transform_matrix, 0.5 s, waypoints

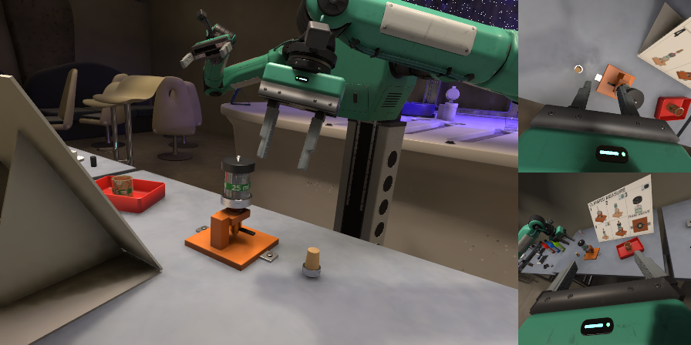R 537 -165 324, 69 63 -36, 57 -77 -28, 110. L 690 342 172, 28 1 -96, 53 -83 15, 51. Camera 1006 665 275, -62 -74 -28, -78 63 6
right matrix: 0.453 0.568 0.688 0.537 0.012 -0.775 0.632 -0.165 0.892 -0.278 -0.357 0.324; gripper: 0.110
left matrix: 0.799 0.531 0.282 0.690 0.550 -0.835 0.012 0.342 0.241 0.146 -0.959 0.172; gripper: 0.051

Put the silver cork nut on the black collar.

right matrix: 0.452 0.568 0.688 0.537 0.012 -0.775 0.632 -0.165 0.892 -0.278 -0.357 0.324
left matrix: 0.431 0.900 0.060 0.675 0.902 -0.432 -0.001 0.398 0.025 0.054 -0.998 0.097
